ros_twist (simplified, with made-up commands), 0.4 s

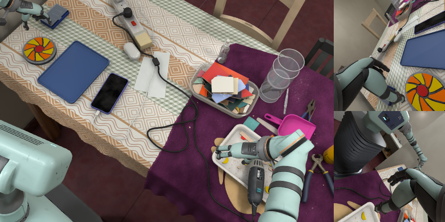R 550 -275 171, 1 12 -99, -45 89 11, 61, tips 12 3 105, 18 76 105, 3 76 105. L 537 522 112, 0 0 -100, -87 50 0, 45, tips 12 0 105, 13 -79 105, 5 -36 62. Base. Camera 134 -292 1155, 38 23 -90, 63 -77 7

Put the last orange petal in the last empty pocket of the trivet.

finished: true
